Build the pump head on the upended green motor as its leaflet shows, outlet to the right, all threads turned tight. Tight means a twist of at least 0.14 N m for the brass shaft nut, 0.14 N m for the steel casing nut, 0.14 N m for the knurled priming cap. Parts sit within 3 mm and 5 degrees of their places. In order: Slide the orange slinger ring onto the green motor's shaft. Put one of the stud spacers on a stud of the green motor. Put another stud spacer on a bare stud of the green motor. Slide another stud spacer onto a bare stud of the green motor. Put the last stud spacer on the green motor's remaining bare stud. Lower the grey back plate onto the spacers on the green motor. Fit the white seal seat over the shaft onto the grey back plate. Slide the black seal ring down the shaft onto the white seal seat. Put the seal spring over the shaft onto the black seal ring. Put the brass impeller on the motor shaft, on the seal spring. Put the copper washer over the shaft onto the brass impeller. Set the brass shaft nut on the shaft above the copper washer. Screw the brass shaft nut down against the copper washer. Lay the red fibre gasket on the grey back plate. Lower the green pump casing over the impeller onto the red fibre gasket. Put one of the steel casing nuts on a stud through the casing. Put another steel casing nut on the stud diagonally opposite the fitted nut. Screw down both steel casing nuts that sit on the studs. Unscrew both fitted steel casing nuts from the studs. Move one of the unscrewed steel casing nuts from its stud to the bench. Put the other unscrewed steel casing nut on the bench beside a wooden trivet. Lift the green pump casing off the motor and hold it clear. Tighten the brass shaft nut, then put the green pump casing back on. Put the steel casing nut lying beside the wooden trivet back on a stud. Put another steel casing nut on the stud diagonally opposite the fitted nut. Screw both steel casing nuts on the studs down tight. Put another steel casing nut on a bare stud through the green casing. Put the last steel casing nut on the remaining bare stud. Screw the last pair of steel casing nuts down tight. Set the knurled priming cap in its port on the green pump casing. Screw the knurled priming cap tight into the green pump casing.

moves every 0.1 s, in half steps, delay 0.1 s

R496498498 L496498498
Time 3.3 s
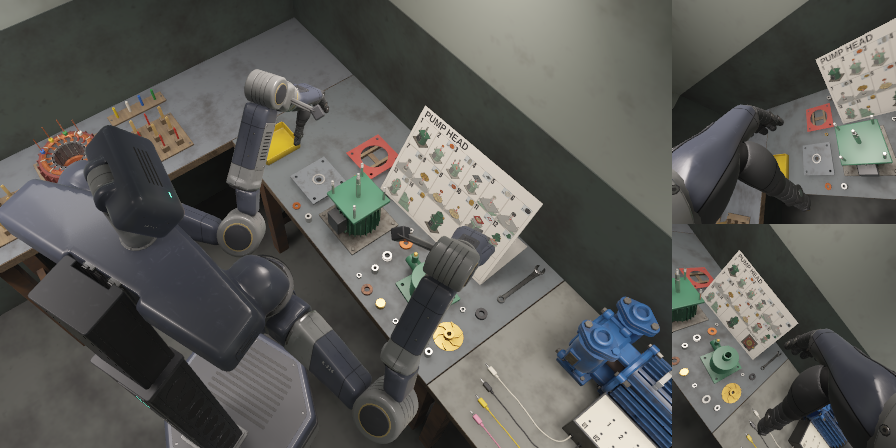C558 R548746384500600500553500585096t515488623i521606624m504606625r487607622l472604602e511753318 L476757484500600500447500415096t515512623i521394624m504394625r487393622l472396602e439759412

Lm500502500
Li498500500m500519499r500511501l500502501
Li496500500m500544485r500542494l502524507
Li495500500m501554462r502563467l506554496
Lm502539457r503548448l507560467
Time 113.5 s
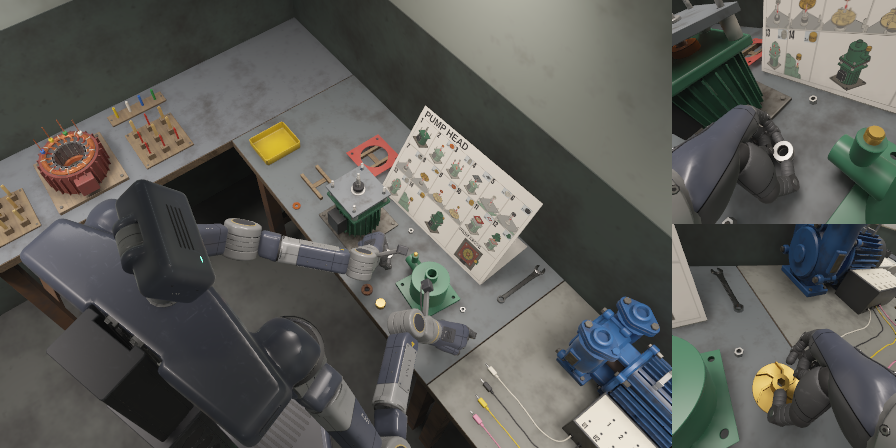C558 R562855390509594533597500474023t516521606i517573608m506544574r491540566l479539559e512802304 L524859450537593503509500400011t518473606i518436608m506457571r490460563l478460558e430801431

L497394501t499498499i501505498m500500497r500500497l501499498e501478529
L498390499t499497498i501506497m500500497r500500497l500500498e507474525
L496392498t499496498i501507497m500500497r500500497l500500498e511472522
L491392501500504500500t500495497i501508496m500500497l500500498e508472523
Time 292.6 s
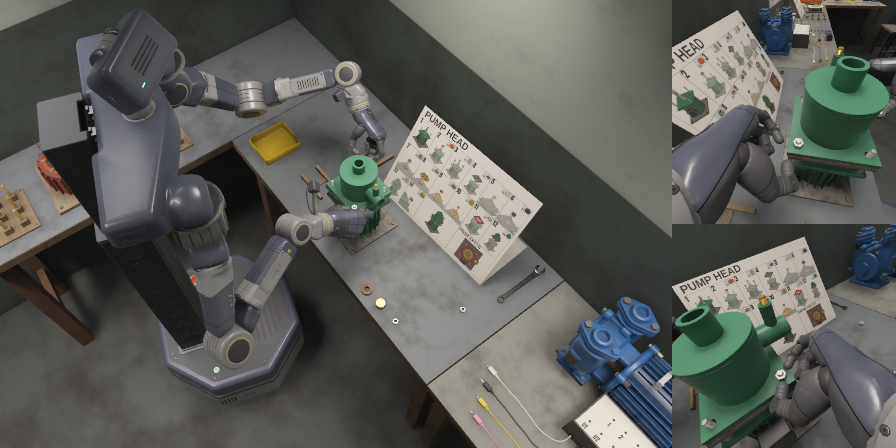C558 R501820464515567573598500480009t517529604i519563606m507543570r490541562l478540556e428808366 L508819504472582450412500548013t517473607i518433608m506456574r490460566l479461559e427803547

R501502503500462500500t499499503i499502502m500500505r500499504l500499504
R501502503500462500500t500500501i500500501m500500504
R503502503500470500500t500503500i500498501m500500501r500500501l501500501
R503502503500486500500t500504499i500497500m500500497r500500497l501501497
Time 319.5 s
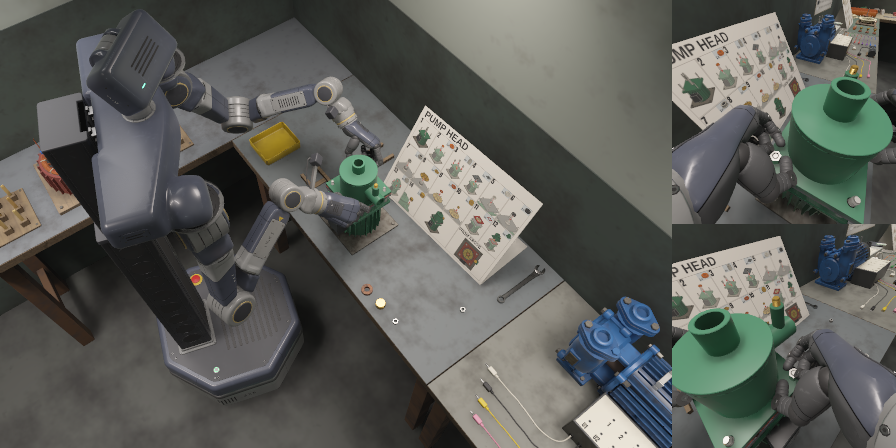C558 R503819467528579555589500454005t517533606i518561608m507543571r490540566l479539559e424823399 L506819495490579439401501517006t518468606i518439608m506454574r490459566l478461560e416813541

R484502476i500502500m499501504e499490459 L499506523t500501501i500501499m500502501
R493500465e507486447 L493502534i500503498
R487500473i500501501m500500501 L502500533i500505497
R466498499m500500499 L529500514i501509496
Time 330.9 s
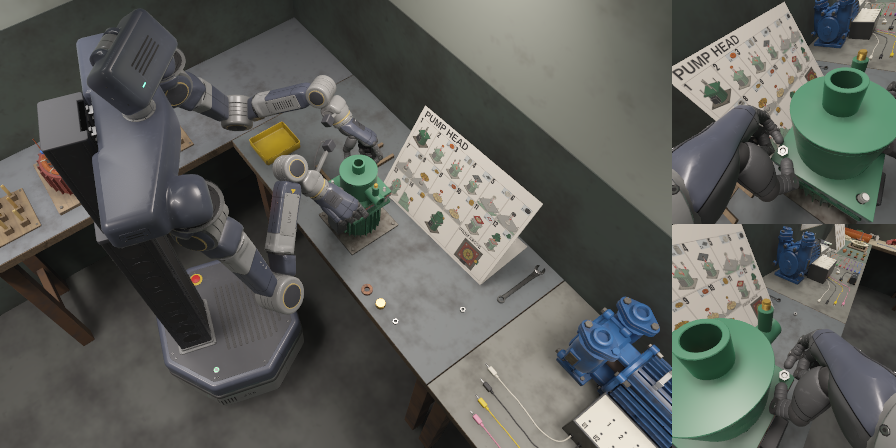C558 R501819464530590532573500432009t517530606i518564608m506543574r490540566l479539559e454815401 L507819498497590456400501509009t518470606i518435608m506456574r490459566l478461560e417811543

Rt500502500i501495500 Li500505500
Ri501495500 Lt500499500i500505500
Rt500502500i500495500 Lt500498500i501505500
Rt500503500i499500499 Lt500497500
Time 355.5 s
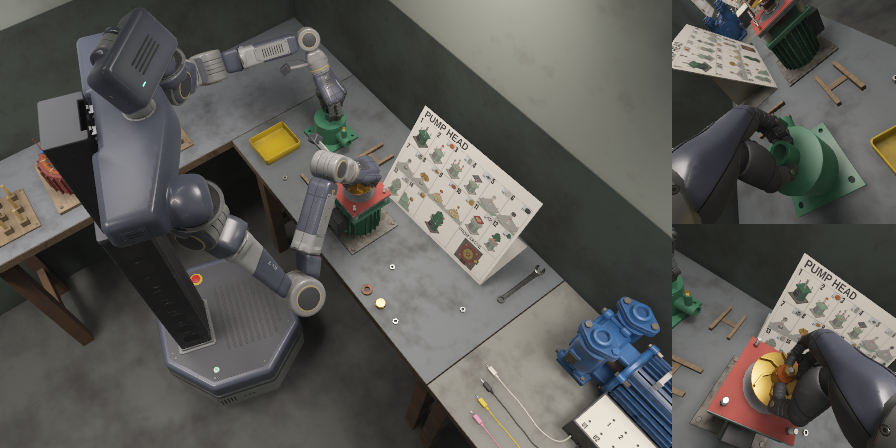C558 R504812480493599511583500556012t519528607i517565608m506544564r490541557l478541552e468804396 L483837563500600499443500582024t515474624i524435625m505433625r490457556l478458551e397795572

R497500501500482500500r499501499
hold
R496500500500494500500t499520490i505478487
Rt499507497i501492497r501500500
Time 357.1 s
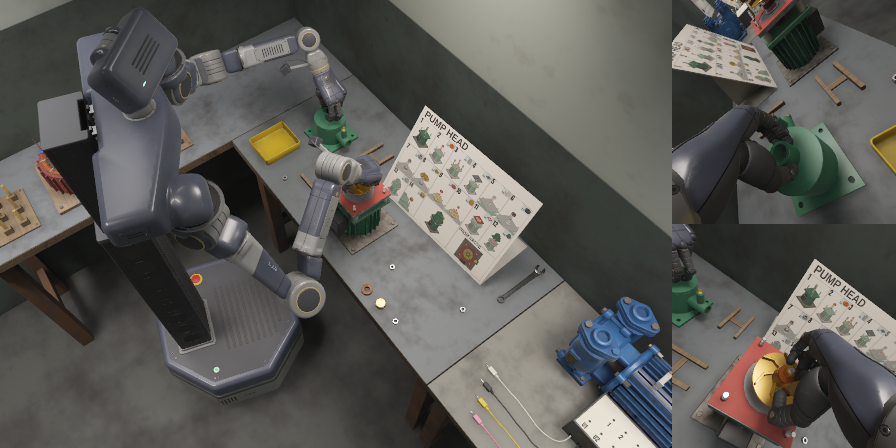C558 R504812480491599511577500564024t516520606i516573608m506543573r490540565l479539559e468803395 L483837563500600499443501582025t515474624i524435625m505433625r490457556l478458551e396795572

R499496497
R499486497
R499476497500498500500t501504500i501496500
R498480499501486503500t501505500i501495500
R498490499505474504500i500495500
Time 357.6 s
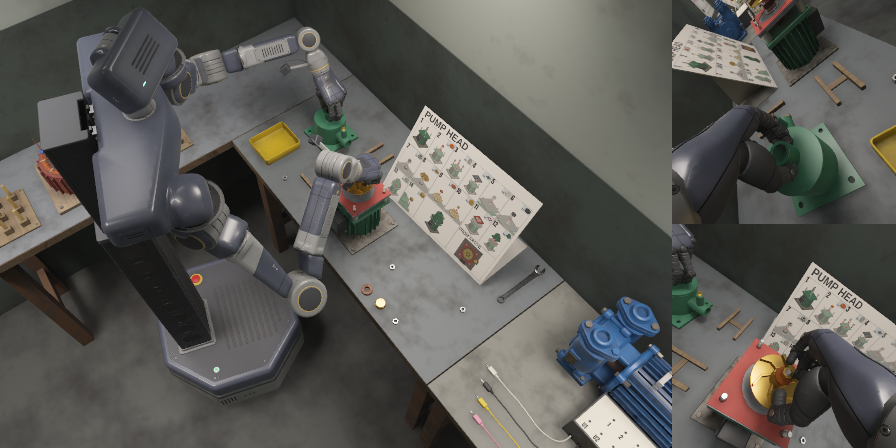C558 R504810480491599511577500564021t517521606i517572608m506543574r490540566l479539559e469802395 L483837563500600499443501582025t515474624i524435625m505433625r490457556l478458551e396795572

R499496497505470504500t500503500i500496500e507490488
R499496497504470506500
R499496497504468506500t500502500
R499496497504468506500t500499499i500498499
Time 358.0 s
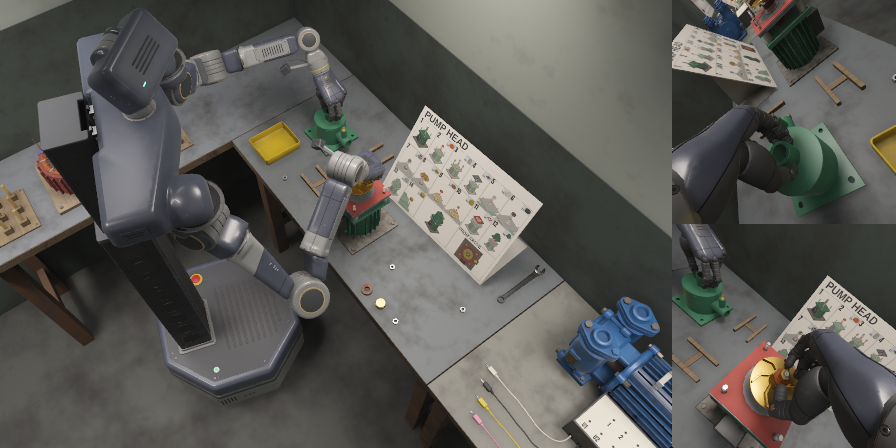C558 R504808481485598511562501578013t517526607i517566608m506543574r490540566l479539559e471800393 L483837563500600499443501582025t514474624i524435625m505433625r490457556l478458551e396795572

R499496497504468506500t500504498i501493497m500500498r500500498l500500499
R498494499504468506500t500501500i500498500m500501500r500500499l500499500
R498494499505470504500t501505499i501496499m500500499r500500498l500500499
R498496499505472504500t500499501i499504502m500500502r500500501l500500501
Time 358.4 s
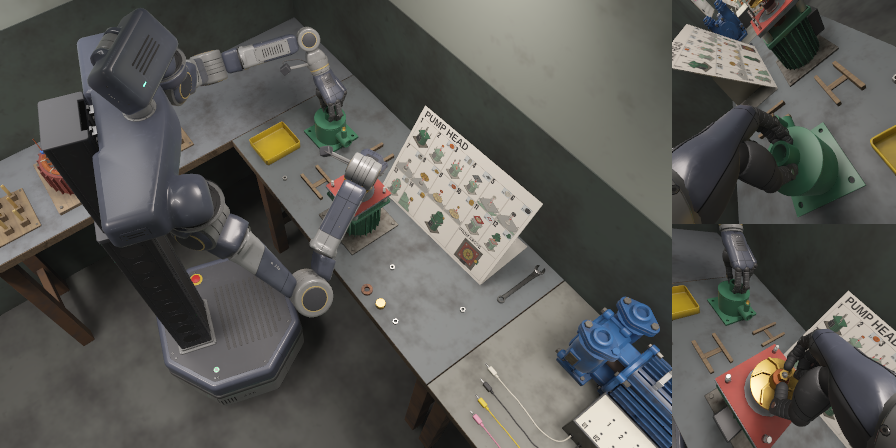C558 R504808481479597509541501591009t517529605i518562606m506543573r490540565l479539559e473798394 L483837563500600499443501582025t514474624i524435625m505433625r490457556l478458551e396795572

R499498497503482503500
hold
Ri500501500
hold
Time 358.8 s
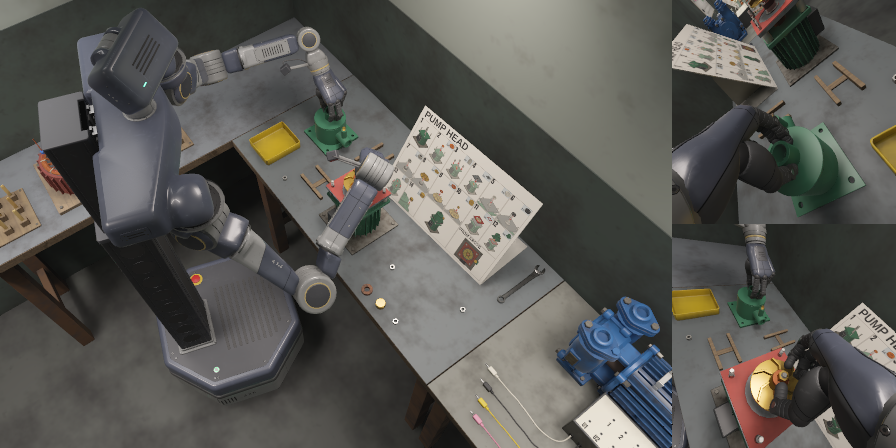C558 R504807481475597508528500596011t517528606i517566608m506543575r490540566l478539560e475796395 L483837563500600499443501582025t514474624i524435625m505433625r490457556l478458551e396795572

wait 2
R497502497t500505500i500495500
R497504497498502499500
R498504499i500495500
R498502499t500502500i501495500
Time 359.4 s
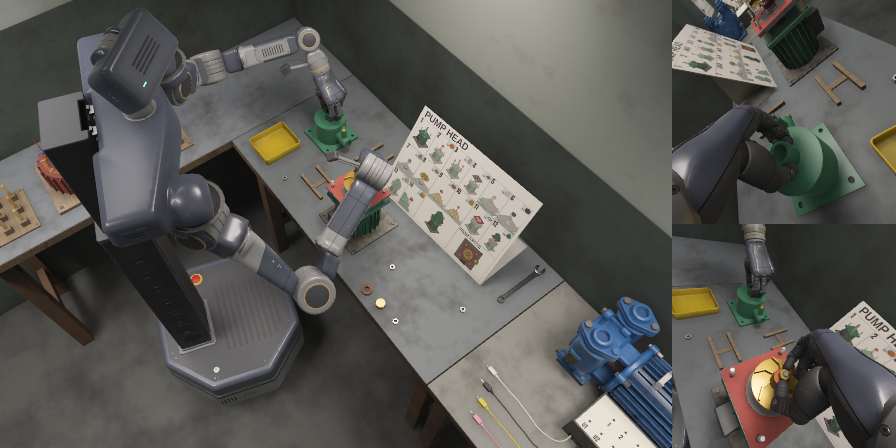C558 R504808481475597507529500596005t517532606i518561608m506543575r490540566l478539560e475797394 L483837563500600499443501582025t514474624i524435625m505433625r490457556l478458551e396795572

Ri501495500
Rt500498500i500499500
Rt501507495i501491494m500500498r500500499l501500499
Rt503518489i504482487m500500497r500500497l501500497
Rt504524485i506477482m500500497 Lt502468487m501519490
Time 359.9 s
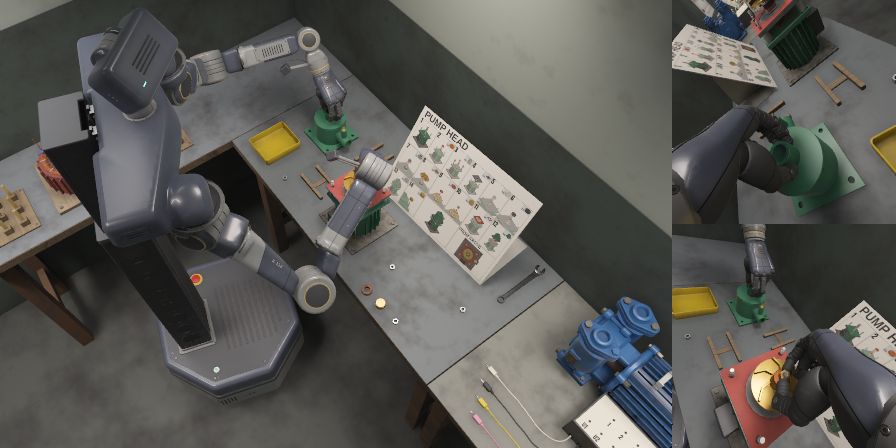C558 R504808481476597507529501596002t518534605i518558608m506543573r490540565l479539559e475797395 L483837563500600499443501582025t514474624i524435625m505433625r490457556l478458551e396795572

Rt503523486m500500497r500500497l501500497
Rt503524484i506475481m500500497r500500497
R497498497500512500500m500500497r500500497l500500498 Lt502467487m498518492
R498498495500522500500m500500497r500500497l500500498
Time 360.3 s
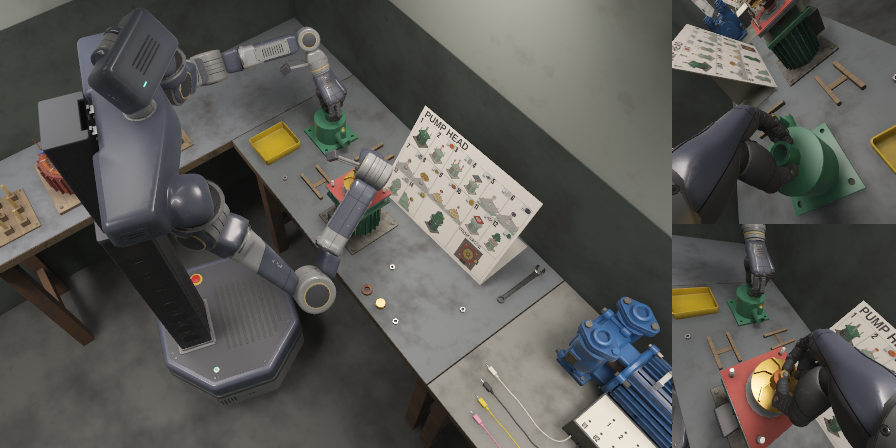C558 R504808481476597507530500595001t518535606i518558608m507543569r491540561l480539556e475797395 L483837563500600499443501582025t514474624i524435625m508433625r490457556l478458551e396795572

R498500495502526501500e487508488
R498500495500528500500m500500497r500501497l500501498
R498500495500530500500
R500500496500528500500i506474479m500500497l500501498 Lt505467487i497514495m499519491
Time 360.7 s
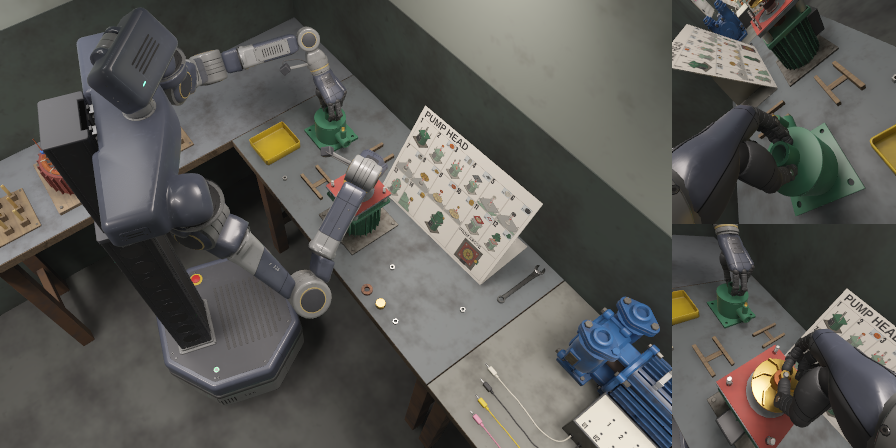C558 R504808481478597513551500586001t515535606i519559609m507544565r491541558l479540553e471799393 L483837563500600499443501582025t513474624i524436625m506433625r490457556l478458551e396795572

R500500496500528500500t506523484m500501498r499501499
R500500496500528500500
R500500496500518500500
Rm500501499r500501499l500501499
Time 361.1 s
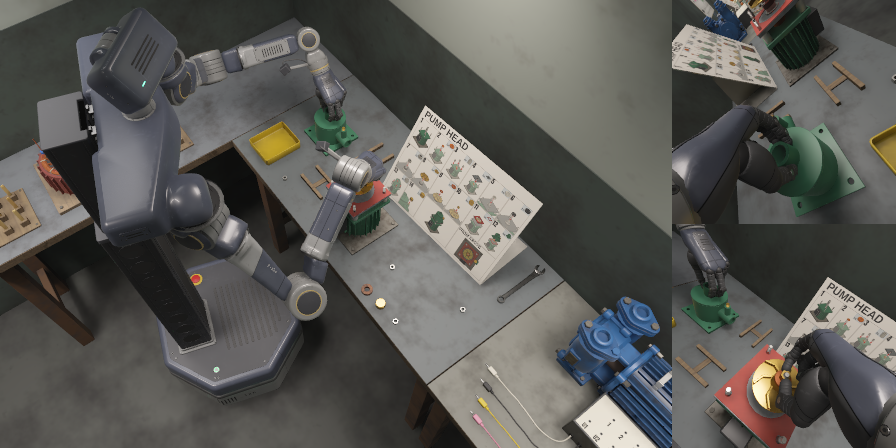C558 R504808481480597517564500577001t514535606i519559609m507544563r490541557l479541552e469801393 L483837563500600499443501582025t514474624i522435625m505433625r490457556l478458551e396795572

hold
hold
R500502496498504499500
hold
R500502496500504500500
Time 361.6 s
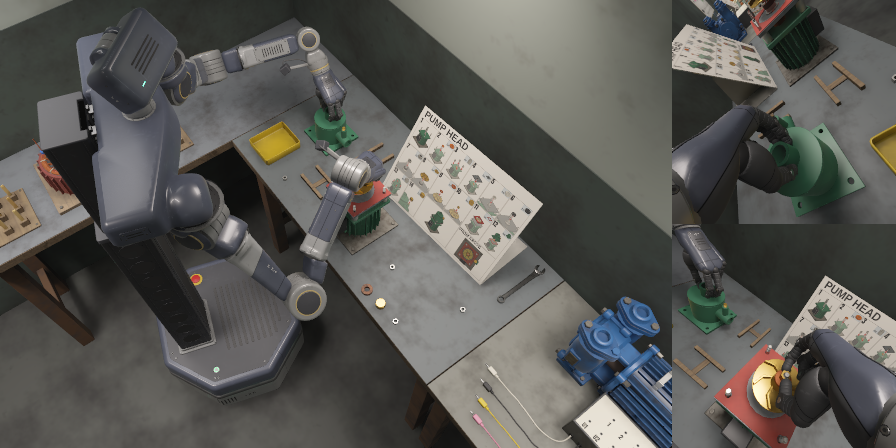C558 R504808481481597517565500576002t514535605i519559609m507545563r490542556l478541551e469802393 L483837563500600499443501582025t514474624i522435625m505433625r490457556l478458551e397795572

R502502496500506500500
R502502496500506500500
R500502496500506500500
Rt509523484r500501500
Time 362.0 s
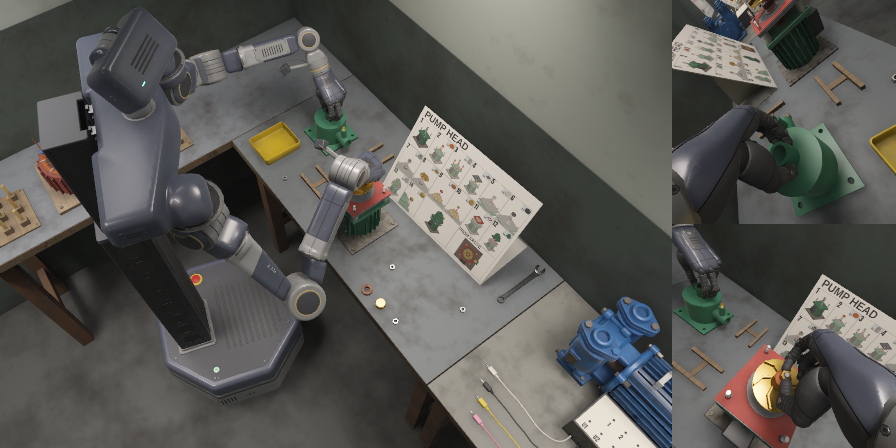C558 R504808481481597518568500574002t513535605i519559609m507545563r490542556l478541551e469802393 L483837563500600499443501582025t514474624i522435625m505433625r490457556l478458551e397795572

R502502496500504500500
R502502496498506499500
R500502496498506499500
R500502496499506502500
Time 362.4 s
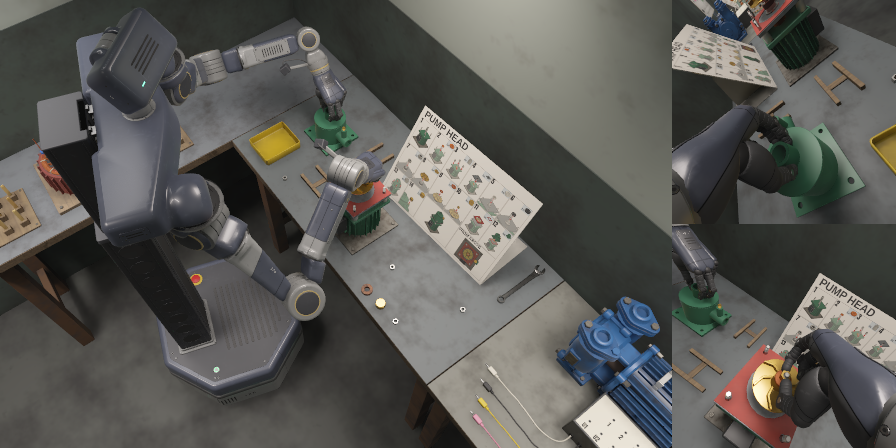C558 R504808481482597518570499572002t513535605i519559609m507545563r490543556l478541551e468802393 L483837563500600499443501582025t514474624i522435625m505433625r490457556l478458551e397795572

R502502496499506502500
R500502496500506500500
Rt510524484
R500502496500506500500
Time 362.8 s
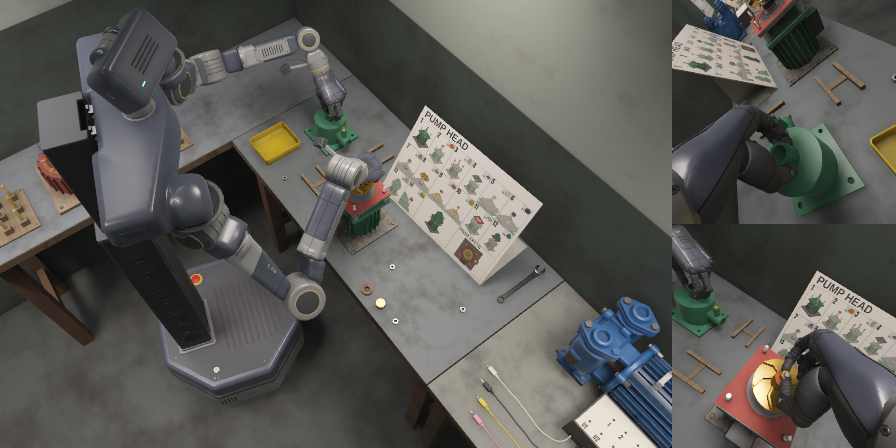C558 R504808481482597519572500569002t513535605i519559609m507545563r490543556l478541551e468803393 L483837563500600499443501582025t514474624i522435625m505433625r490457556l478458551e397795572

hold
hold
R500502496498504499500
hold
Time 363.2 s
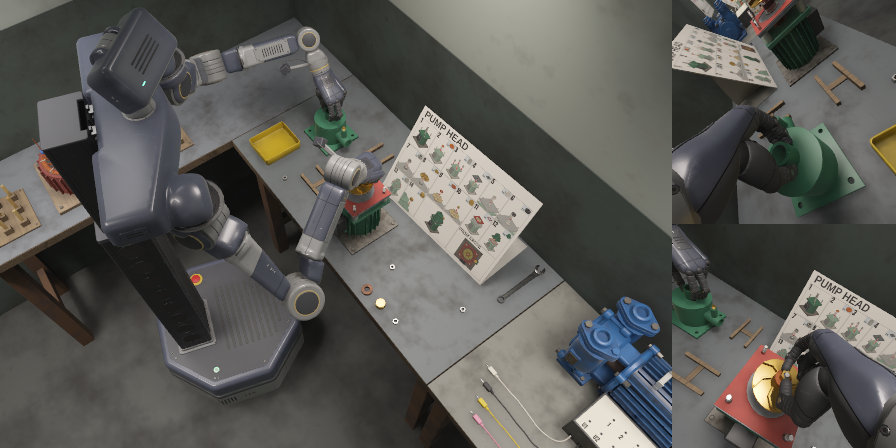C558 R504808481483597519573499568002t513535605i519559609m507545563r490543556l478541551e468803393 L483837563500600499443501582025t514474624i522435625m505433625r490457556l478458551e397795572

R500502496499506502500
Rt511524485i506474478
R500502494500504500500
R500502494500506500500
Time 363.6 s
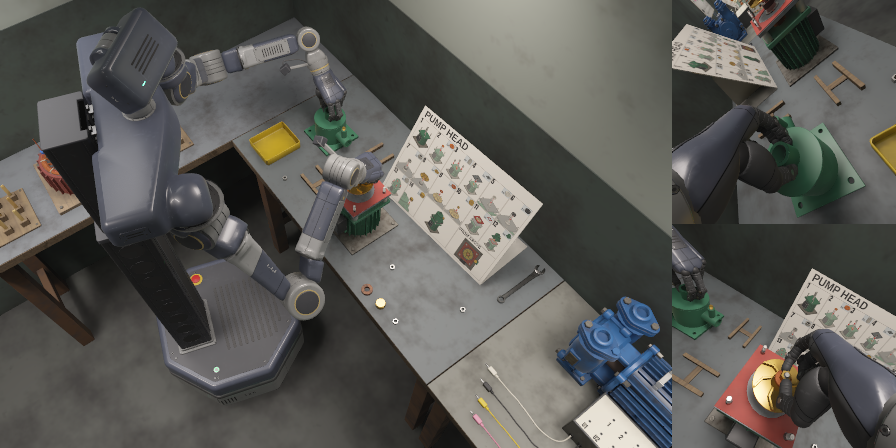C558 R504808481483597519575500566002t513535606i519559609m507545563r490543556l478541551e468803393 L483837563500600499443501582025t514474624i522435625m505433625r490457556l478458551e397795572

hold
R500500494498504499500
R500500494498506499500
hold
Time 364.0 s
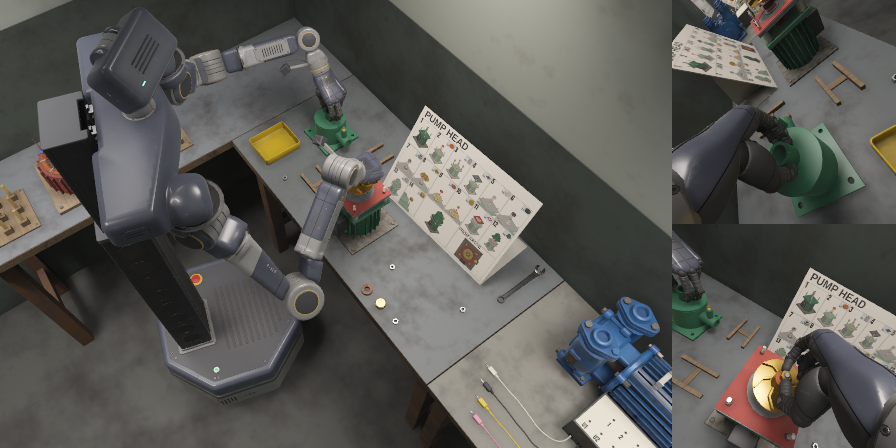C558 R504808481484597520576500564002t514535606i519559609m507545563r490543556l478541551e468803394 L483837563500600499443501582025t514474624i522435625m505433625r490457556l478458551e397795572

R500502494500504500500
R500502494500506500500
Rt512524484
R500500494499504502500 Li499513496
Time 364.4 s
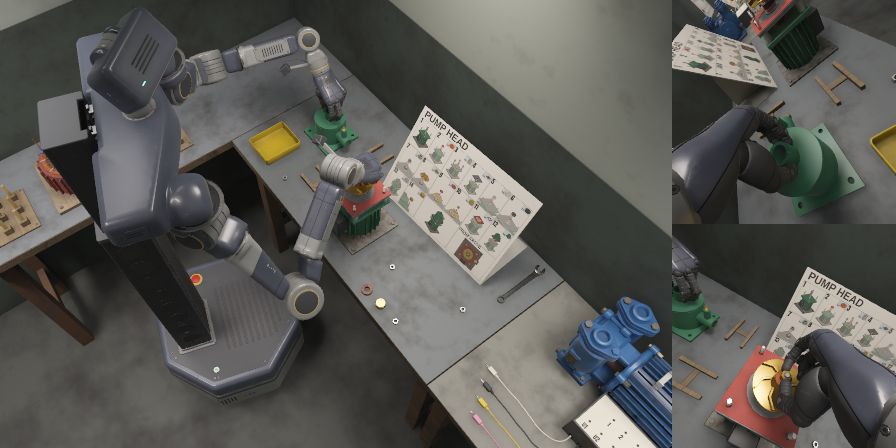C558 R504808481485597520578499562002t514535606i519559609m507545563r490543556l478541551e467804394 L483837563500600499443501582025t514474624i522435625m505433625r490457556l478458551e397795572

R500500494499504502500
hold
Rt505523486
Rt496511494i506476481
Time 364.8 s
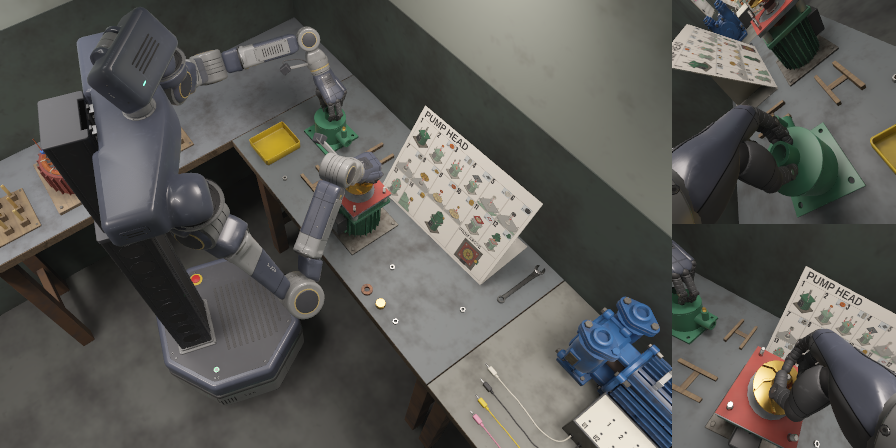C558 R504808482484597521579500561000t526548599i519555607m507545563r490543556l478541551e468804394 L483837563500600499443501582024t514474624i523435625m505433625r490457556l478458551e396795572

R491496485t497503501i505479483
R495494491t497496506i504485489m500500502r500499502l500499501
R499490497t494487510i501495496m500499506r500498506l501498505
R499484497t493476511i499513500m500497508l501497506
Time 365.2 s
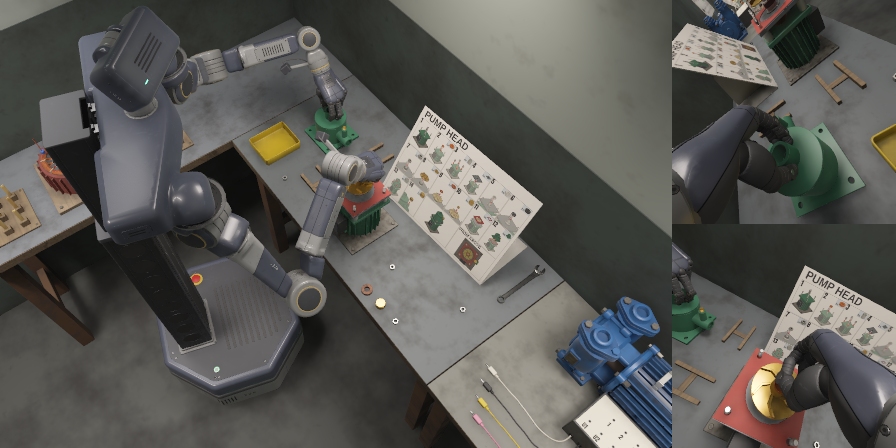C558 R505808483484597520580501560000t525557594i519550607m507545563r490543557l478541551e468803395 L483837563500600499443501582024t514474624i523435625m505433625r490457556l478458551e396795572

R499480497t493469512i498517500m500499508r500499507l500499506
R494482498t495474511l500500504
R493486495t498488504m500501504r500500502
R493492495r500500501
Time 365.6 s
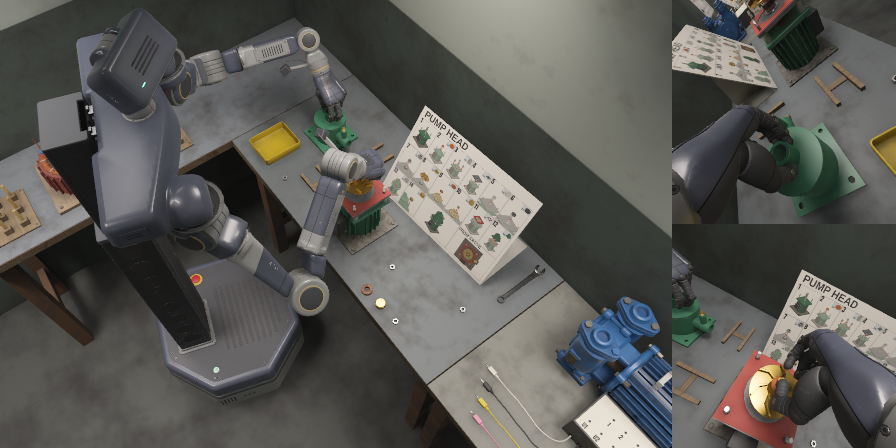C558 R505805482484597520580500560011t518529606i518566608m507543572r490540565l478539558e471801395 L483837562500600499443500582025t515474624i524435625m505433625r490457556l478458551e396795572

Re504494495
hold
hold
hold
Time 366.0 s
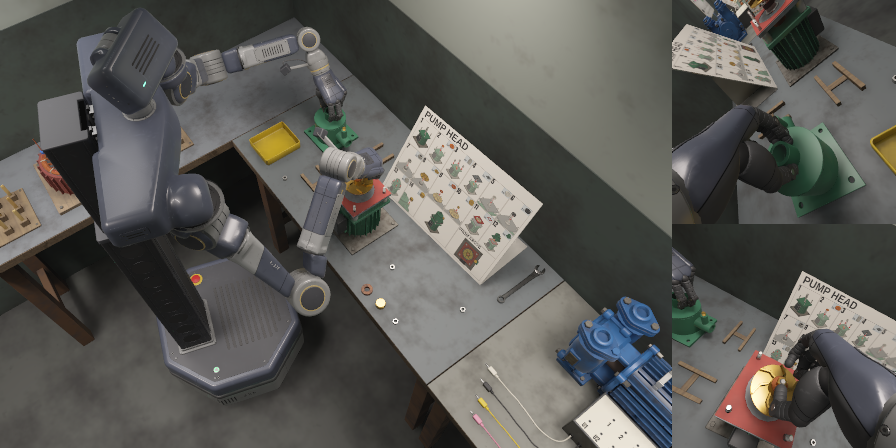C558 R504804482484597520580500560015t517526607i517567608m507544575r490540566l479539559e471800395 L483837563500600499443501582025t515474624i524435625m505433625r490457556l478458551e397795572

hold
R519512475503510499500t500501500i500499500 L500478494
R540526449504522500500 L502462486
R554534431504528500500 L506446468i497514495
R561538425504530500500 L511436453
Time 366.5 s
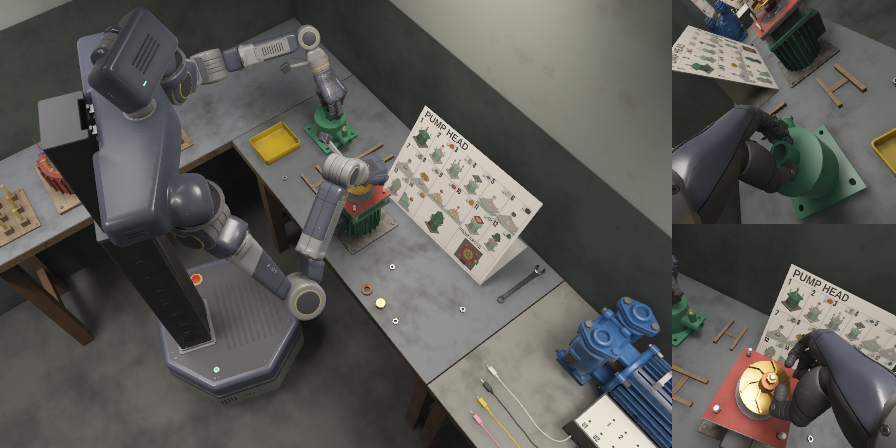C558 R509807477486596523584500554014t517527607i517567608m507544575r490540566l479539559e467803392 L483834562500600499443500582024t515474624i524435625m505433625r490457556l478458551e397794572

R563540424506532500500e455524477 L516424440e523476512
R563540424507534499500e460520482 L519416432e532470513
R563540424507534499500 L520412430e540466512
R562540426504532500500 L518412430e546464510
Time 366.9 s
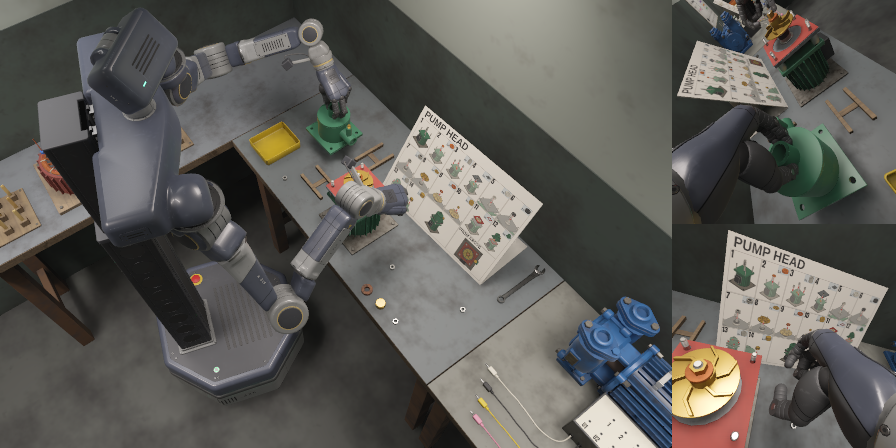C558 R523816462492595530595498533013t517527607i517566608m507544575r490540566l479539559e457809387 L487819550500600500443500582025t515474624i522435625m505433625r490457556l478458551e401790574

R562540426504532500500 L518412430e552460506
R562540426506532500500 L519410428501502498500e555456503
R561540425505532498500 L519412428e559452498
R562538428505534498500 L518412430e561450494
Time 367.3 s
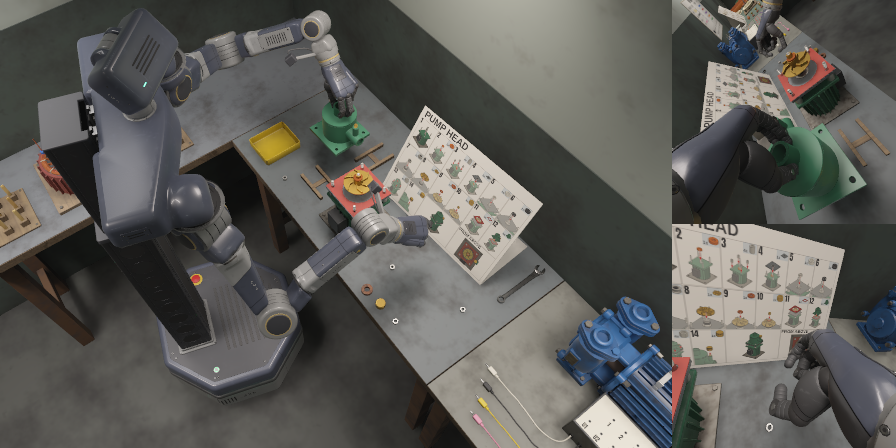C558 R538825446499594535600498509013t517527607i517566608m507544575r490540566l479539559e452811386 L492801535500600500443500582025t515474624i522435625m505433625r490457556l478458551e412781576

R562540428506534500500 L517414431e560448490
R562540428504532500500 L518416434e560446485
R562538428505532498500 L515424441e552450484
R562538428505534498500 L511436451e544456483
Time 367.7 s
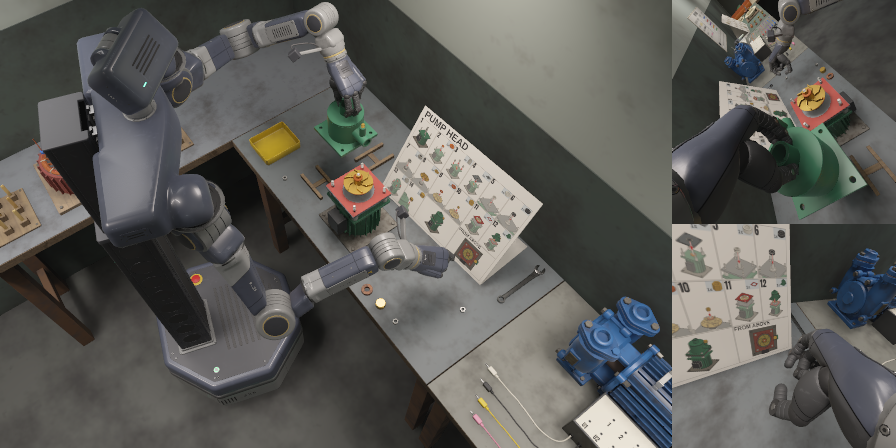C558 R552834431508592538599498484013t517527607i517566608m507544575r490540566l479539559e452811386 L496784520500600501444500583025t515474624i522435625m505433625r490457556l478458551e425770574

R561538430505534498500 L509450463e535466484
R559540433504532500500 L506462474e522476489
R552552441504528500500 L501478487
R540562454503522499500
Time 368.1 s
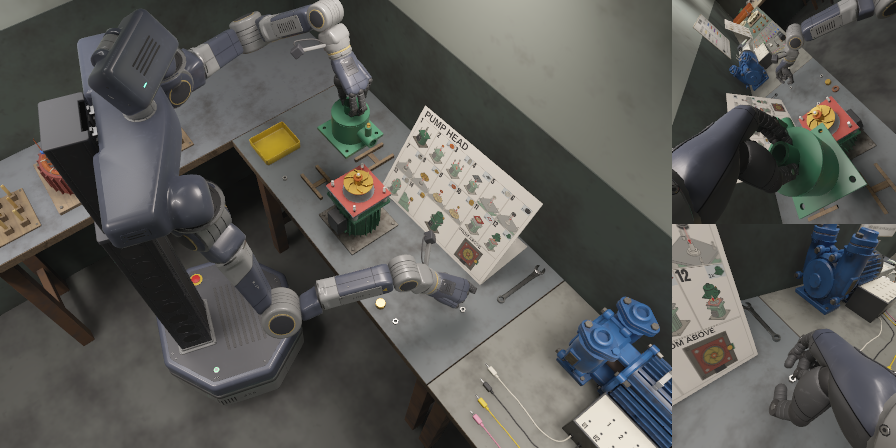C558 R567843415517591539592499461013t517527607i517566608m507544575r490540566l479539559e457809386 L499773511500600501443500582025t515474624i522435625m505433625r490457556l478458551e432763571

R524562473501514498500
R509552489
R501530498501502498500
hold
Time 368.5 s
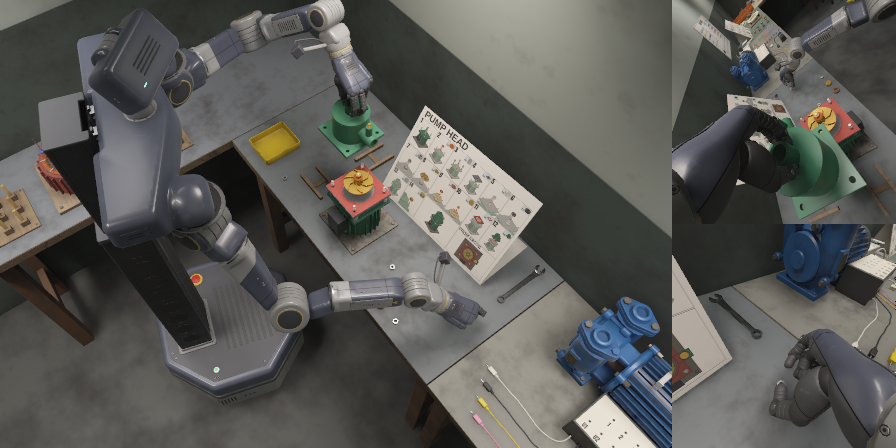C558 R573857408522590538587500451013t517527607i517566608m507544575r490540566l479539559e460808389 L499773511500600500443500582025t515474624i522435625m505433625r490457556l478458551e433762571

Lt502467487i499514495
hold
hold
hold
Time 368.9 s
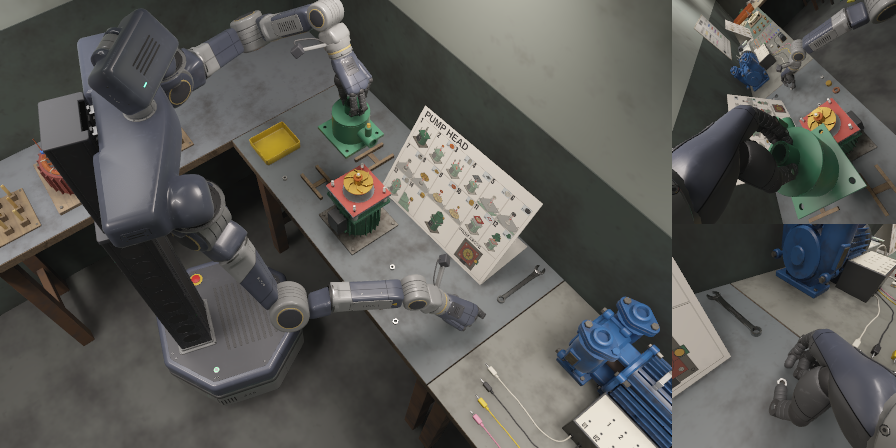C558 R573858408522590538587500450013t517527607i517566608m507544575r490540566l479539559e460808389 L499773511500600500443500582024t514474624i523435625m505433625r490457556l478458551e432762571

R497496503
R496496505
hold
hold
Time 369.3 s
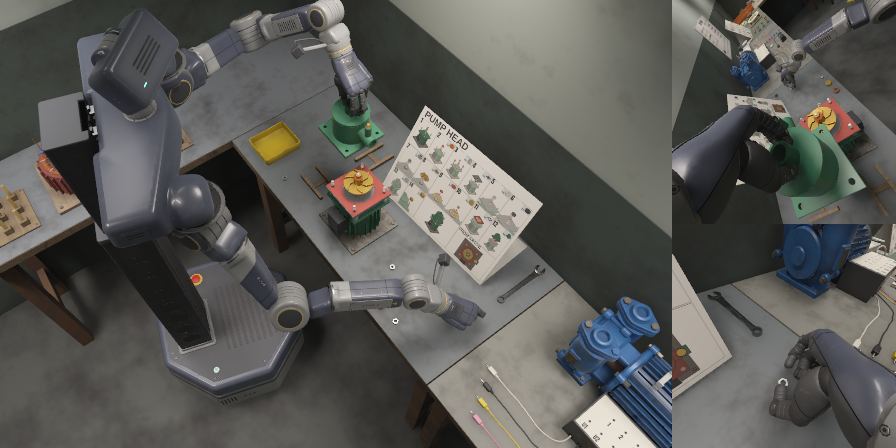C558 R573858409522590538587500451013t517527607i517566608m507544575r490540566l479539559e460808389 L499773511500600500443500582024t514474624i523435625m505433625r490457556l478458551e433762571

hold
L500494485
L501494466
L503492445
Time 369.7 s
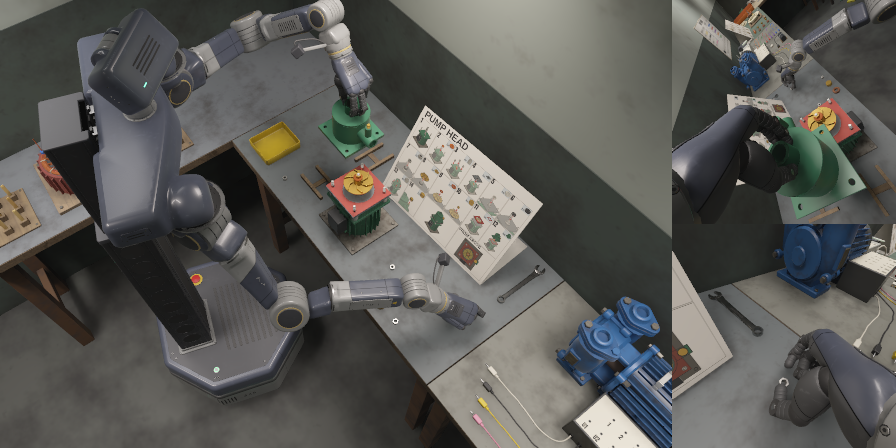C558 R573858409522590538587500451013t517527607i517566608m507544575r490540566l479539559e460808389 L499773510500600500443500582024t514474624i523435625m505433625r490457556l478458551e433762570

L506492433
L507494423e538488466
L507494419e539482462
L506496421e538484459
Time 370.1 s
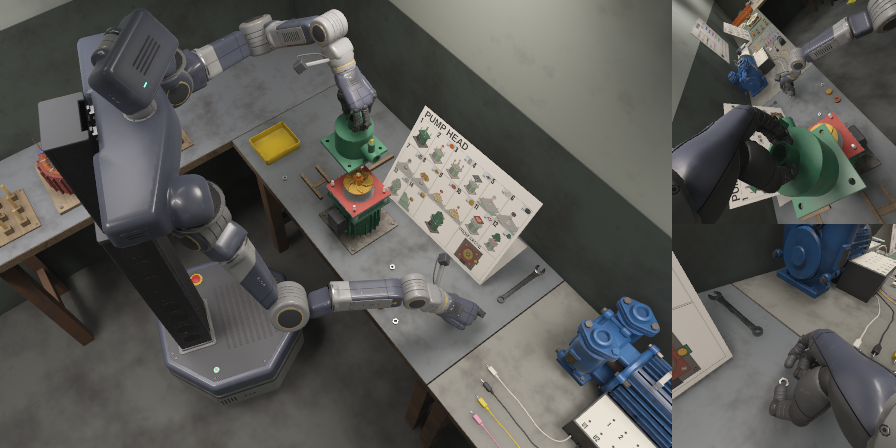C558 R573858409522590538587500450013t517527607i517566608m507544575r490540566l479539559e460808389 L501773496500600500443500582024t514474624i523435625m505433625r490457556l478458551e440760564

R497496501 L504500426e534492460
L501520449e519506473
L501538472e505522489
L499546493e497530497
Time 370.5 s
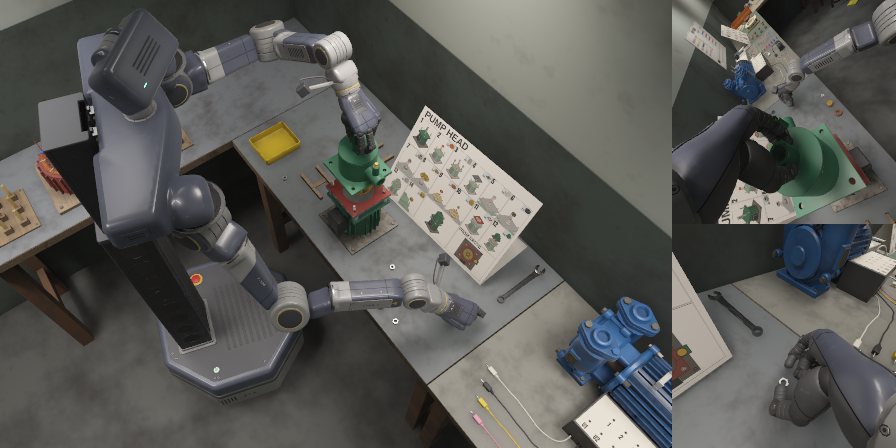C558 R573858409522590538587500450013t517527607i517566608m507544575r490540566l479539559e460808389 L503776481500600501444499583024t514474624i523435625m505433625r490457556l478458551e447759557

L496542500e492526503
L497534503
L496526500
L496512500
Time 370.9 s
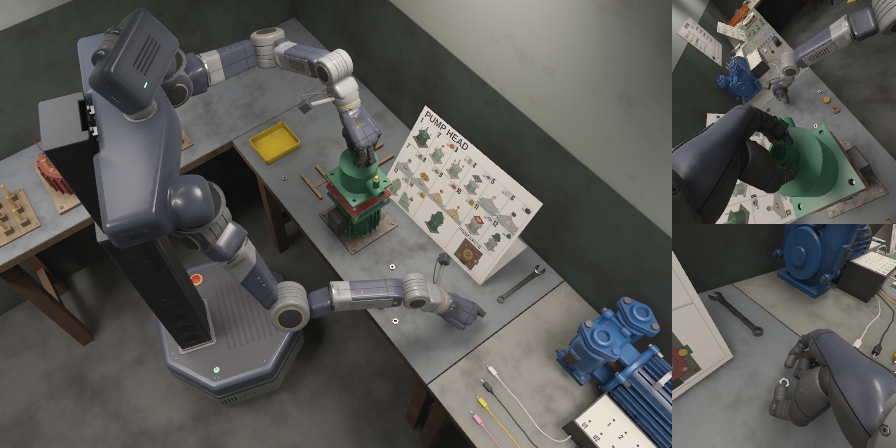C558 R573858409522590538587500451013t517527607i517566608m507544575r490540566l479539559e460808389 L503786479500600500443500582024t514474624i523435625m505433625r490457556l478458551e445765557

hold
hold
hold
hold
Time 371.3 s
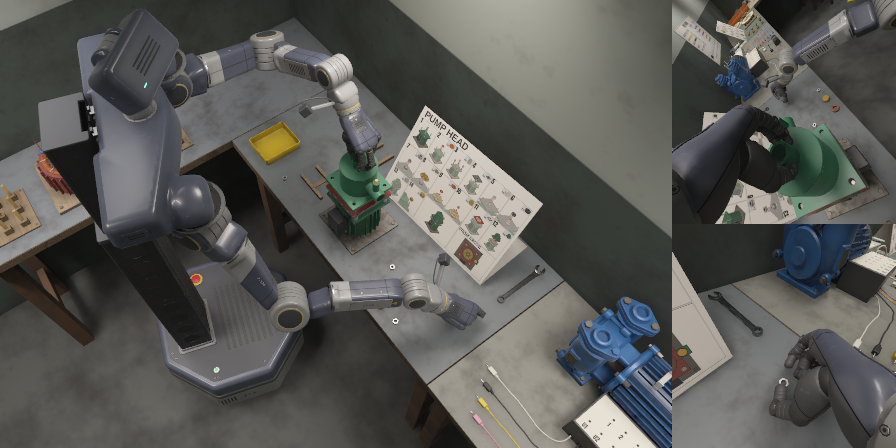C558 R573858409522590538587500450013t517527607i517566608m507544575r490540566l479539559e460808389 L503789479500600501443500582024t514474624i523435625m505433625r490457556l478458551e445767557

L497490501
hold
hold
hold
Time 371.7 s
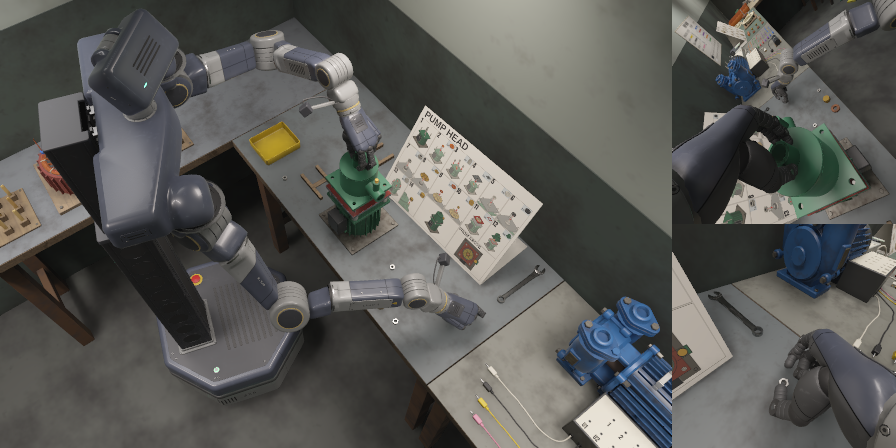C558 R573858409522590538587500450013t517527607i517566608m507544575r490540566l479539559e460808389 L504788479500600500443500582024t514474624i523435625m505433625r490457556l478458551e445766557

L497496503
L496500505
L496504505500498500500t504467487m500520490
L497506501
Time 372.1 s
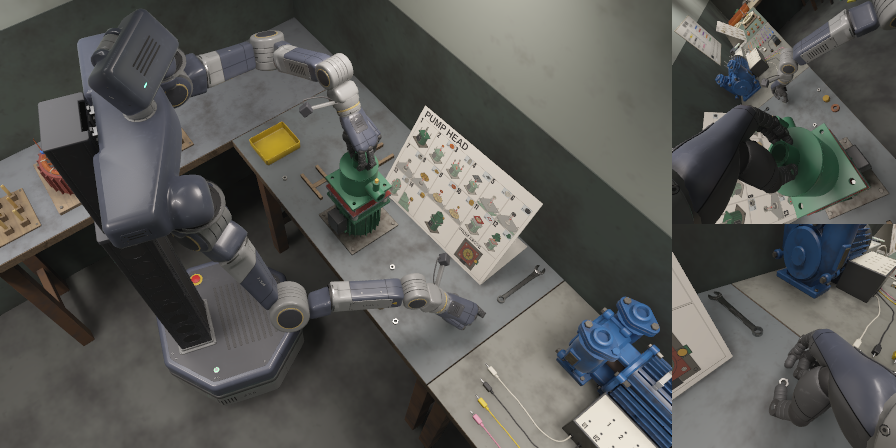C558 R573858409522590538587500451013t517527607i517566608m507544575r490540566l479539559e460808389 L504789480500600500443500582024t514474624i523435625m505433625r490457556l478458551e444767557

L497506501
L496504500
L496500500
hold
